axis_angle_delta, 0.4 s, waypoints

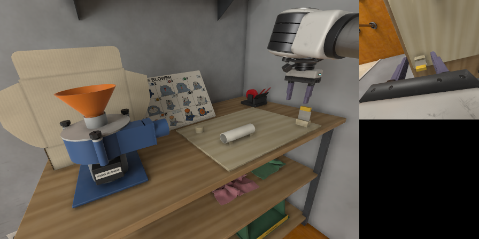R 736 -390 148, 4 1 -100, 100 -2 4, 58. Base. Camera 359 353 362, 84 -41 -36, -46 -88 -9

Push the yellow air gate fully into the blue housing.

position: -0.5 -7.0 -2.0; rotation: -0.04 0.94 0.33 2.6
base: 0.0 0.0 0.0
